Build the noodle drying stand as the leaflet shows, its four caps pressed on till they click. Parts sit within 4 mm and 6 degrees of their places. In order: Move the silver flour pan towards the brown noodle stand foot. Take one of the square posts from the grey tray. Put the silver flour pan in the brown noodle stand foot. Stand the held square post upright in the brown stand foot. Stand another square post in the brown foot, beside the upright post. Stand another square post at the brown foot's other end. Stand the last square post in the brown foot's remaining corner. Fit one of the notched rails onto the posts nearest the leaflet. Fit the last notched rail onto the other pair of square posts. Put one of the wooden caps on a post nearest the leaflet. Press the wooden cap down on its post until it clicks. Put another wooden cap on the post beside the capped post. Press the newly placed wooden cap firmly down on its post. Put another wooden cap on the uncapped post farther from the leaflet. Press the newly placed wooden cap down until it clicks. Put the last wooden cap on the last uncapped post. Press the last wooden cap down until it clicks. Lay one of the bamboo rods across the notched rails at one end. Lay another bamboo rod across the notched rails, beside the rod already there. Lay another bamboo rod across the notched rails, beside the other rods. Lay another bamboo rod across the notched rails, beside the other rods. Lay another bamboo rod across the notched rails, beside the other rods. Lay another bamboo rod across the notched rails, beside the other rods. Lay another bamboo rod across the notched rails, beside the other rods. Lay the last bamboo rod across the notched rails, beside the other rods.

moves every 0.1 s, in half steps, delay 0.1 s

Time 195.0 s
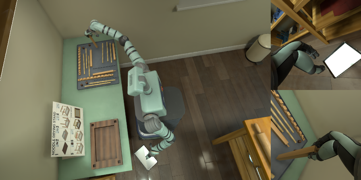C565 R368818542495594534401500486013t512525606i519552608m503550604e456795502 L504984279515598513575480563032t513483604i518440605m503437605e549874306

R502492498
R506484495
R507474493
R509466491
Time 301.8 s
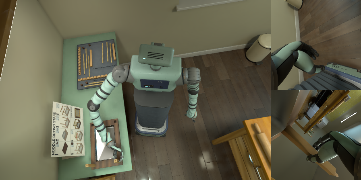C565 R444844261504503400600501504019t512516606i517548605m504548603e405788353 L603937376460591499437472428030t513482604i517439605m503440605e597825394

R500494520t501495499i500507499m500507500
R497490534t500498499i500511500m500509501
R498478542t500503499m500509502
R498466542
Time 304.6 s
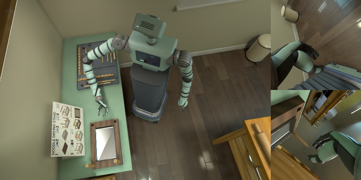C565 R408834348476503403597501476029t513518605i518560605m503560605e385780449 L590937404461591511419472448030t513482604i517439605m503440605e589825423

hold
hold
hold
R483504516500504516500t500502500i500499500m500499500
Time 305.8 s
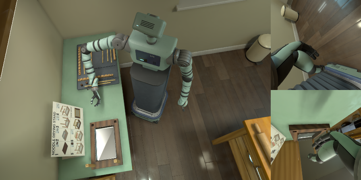C565 R386840375470482406566567466023t513522604i518558606m503558605e382774469 L590936405461591511419472448030t513482604i517439605m503440605e589825423

R456514585512500563500
R460512586516498563500
R465510588518496562500
R467510588520494560500
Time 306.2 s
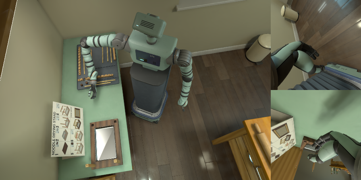C565 R377843395480480404527593475025t513521604i518558606m503558606e382768480 L590936405461591511419472448030t513482604i517439605m503440605e589825423

R469510588522492560500e501464526
R473510587526490558500
R475508589528486558500
R477506591532484555500
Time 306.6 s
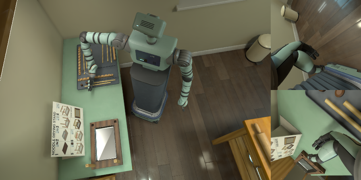C565 R371846415494493400484599494025t513521604i518558606m503558606e382761487 L590936405461591511419472448030t513482604i517439605m503440605e589825424

R479506591533484553500
R483508592533482551500
R483506594535478549500
R483506594539478546500
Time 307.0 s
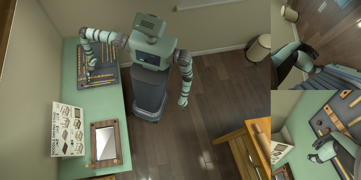C565 R366849436506519402446583513025t513521604i518558606m503558606e383753491 L590936405461591511419472448030t513482604i517439605m503440605e589825424

R485506594541476544500
R487504594542474542500
R490504598544474540500
R490506598546474536500
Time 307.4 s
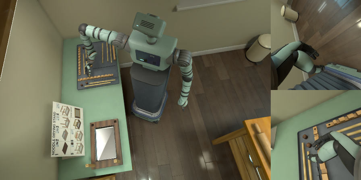C565 R363852458512552415419554522025t513521604i518558606m503558606e385747494 L590936405461591511419472448030t513482604i517439605m503440605e589825424

R490506598548472533500
R492506597547470531500
R492506599549470529500
R494506599551470525500
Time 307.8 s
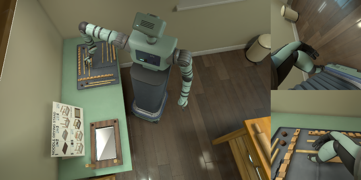C565 R361855481511581442404524516025t513521604i518558606m503558606e386744495 L590936405461591511419472448030t513482604i517439605m503440605e589825424

R494506599553470523500
R496508597552470521500
R497508591550472517500
R498506577542476514500
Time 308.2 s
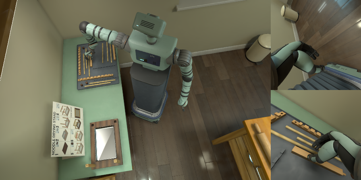C565 R359858505505598480400505499025t513521604i518558606m503558606e386745497 L590936405461591511419472448030t513482604i517439605m503440605e589825424

R498506560533480511500
R499514532521490506500
R501520508
R502512498
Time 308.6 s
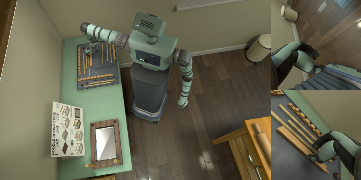C565 R358861517500600500401500487025t513521604i518558606m503558606e387749498 L590936405461591511419472448030t513482604i517439605m503440605e589825424

R502502496500500500500
hold
hold
R502496498
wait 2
R502496496
hold
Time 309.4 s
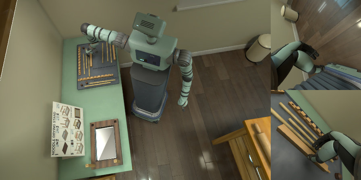C565 R358863516500600500401500487025t513521604i518558606m503558606e387751499 L590936405461591511419472448030t513482604i517439605m503440605e589825424

hold
hold
R498510498499500510500
R498524500496500520500e502548502
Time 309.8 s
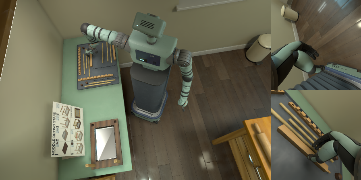C565 R358863516499600500401499487025t513521604i518558606m503558606e387751499 L590936405461591511419472448030t513482604i517439605m503440605e589825424

R500526500496498524500e504554504
R504524498496500524500e509552509
R508516499e509532511
R510504501500500504500e505512506
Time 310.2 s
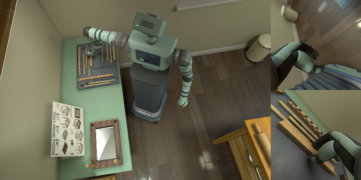C565 R358869516482598497402482487025t513521604i518558606m503558606e388761500 L590936405461592511419472448030t513482604i517439605m503440605e589825423

R508500499503500492500
R504502498504500481500
R500502498504500476500
R498502496502500476500
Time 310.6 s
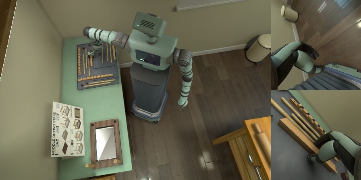C565 R359871517491600499401491487025t513521604i518558606m503558606e388761500 L590936405461591511419472448030t513482604i517439605m503440605e589825423

R500500498503500486500t500499500
Rm500501500
hold
hold
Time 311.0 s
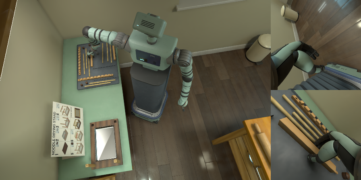C565 R359871517499600500401499487025t513521604i518558606m503557605e387759498 L590937405461591511419472448030t513482604i517439605m503440605e589825423

Rt501508500i500494500m500497500
Rm500494500
Rm500492500
R500500498t500506500i500496499m500493501
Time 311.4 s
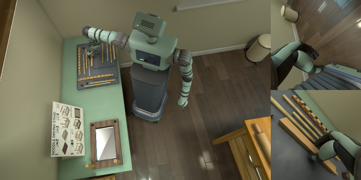C565 R359871517499600500401499487017t513525605i518555606m504554605e387759498 L590937405461591511419472448030t513482604i517439605m503440605e589825423

Rt500509499i499495498
Rt500513498i499493498m500496499
Rt501516496i499493498m500498497
Rt501519494i500492498m500501497
